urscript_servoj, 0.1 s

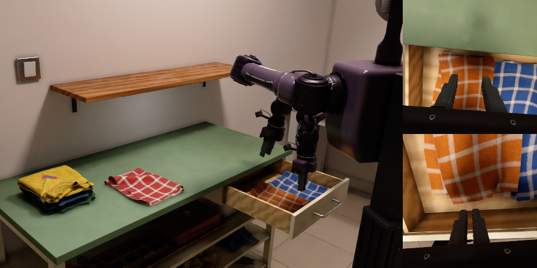R joints 77 3 -108 92 -71 -10 146, 339 54 781, -7 2 -100, 53 -84 -6, 8. L joints 95 21 -114 87 -74 -6 8, 526 135 859, 13 17 -98, 54 -84 -7, 36. Torso joints 727. Base. Camera -951 829 1492, 91 -25 -33, -25 -97 4
servoj([1.3461, 0.0601, -1.8828, 1.6092, -1.2328, -0.1685, 2.5480]) # right
rq_move(237) # right
servoj([1.6587, 0.3744, -1.9934, 1.5258, -1.2860, -0.0967, 0.1475]) # left
rq_move(172) # left
set_torso([0.727])
set_base([0.000, 0.000, 0.0000])

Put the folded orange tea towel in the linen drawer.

servoj([1.2892, 0.0016, -1.9141, 1.5254, -1.2221, -0.1714, 2.5336]) # right
rq_move(235) # right
servoj([1.6827, 0.3999, -1.9893, 1.5279, -1.2980, -0.0826, 0.1214]) # left
set_base([0.000, 0.000, -0.0004])
